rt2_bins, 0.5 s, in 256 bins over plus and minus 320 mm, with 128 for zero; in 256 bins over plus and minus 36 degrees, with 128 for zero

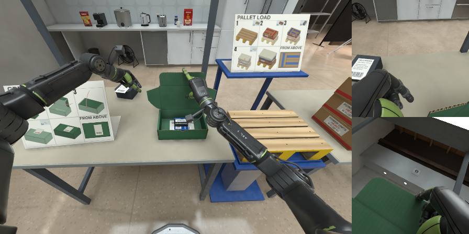R 665 -46 241, 85 40 -34, 30 16 94, 77, tips 15 -12 123, 15 116 119, 6 43 74, -10 40 66, -21 39 60. L 678 182 219, 3 -59 -81, -98 -18 10, 18, tips 15 -24 124, 15 -70 126, 6 -44 74, -10 -40 66, -22 -39 60. Base. Head 0 43. Camera 105 1 555, 73 0 -68, 0 -100 0

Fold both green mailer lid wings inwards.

0 113 128 118 128 128 128 89 128 128 128 128 124 129 128 128 128 128 128 128 128 128 128 128 128 128 128 128 128 207 128 128 128 128 128 128 128 128 128 128 128 128 128 128 128 128 128 128 128 128
